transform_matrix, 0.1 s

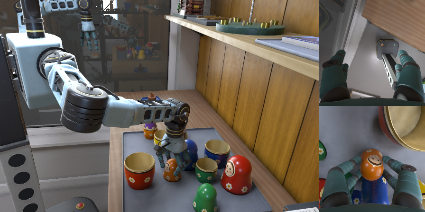R 336 -488 48, 0 0 -100, -19 98 0, 44, tips 19 -30 131, 19 30 131, -19 30 131, -19 -30 131. L 363 326 336, 0 0 -100, 0 -100 0, 112, tips 19 66 131, 19 -66 131, -19 -66 131, -19 66 131. Base. Camera -102 -1002 588, 53 74 -41, 82 -58 2
right matrix: -0.981 -0.193 0.000 0.336 -0.193 0.981 0.003 -0.488 -0.001 0.003 -1.000 0.048; gripper: 0.044; thumb: 0.019 -0.030 0.131; index: 0.019 0.030 0.131; middle: -0.019 0.030 0.131; ring: -0.019 -0.030 0.131
left matrix: 1.000 0.001 -0.002 0.363 0.001 -1.000 0.000 0.326 -0.002 0.000 -1.000 0.336; gripper: 0.112; thumb: 0.019 0.066 0.131; index: 0.019 -0.066 0.131; middle: -0.019 -0.066 0.131; ring: -0.019 0.066 0.131
base: 0.000 0.000 0.000

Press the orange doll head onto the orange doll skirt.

right matrix: -0.981 -0.193 0.001 0.336 -0.193 0.981 0.003 -0.488 -0.001 0.003 -1.000 0.048; gripper: 0.034; thumb: 0.019 -0.025 0.131; index: 0.019 0.025 0.131; middle: -0.019 0.025 0.131; ring: -0.019 -0.025 0.131
left matrix: 1.000 0.001 -0.003 0.363 0.001 -1.000 0.000 0.326 -0.003 0.000 -1.000 0.336
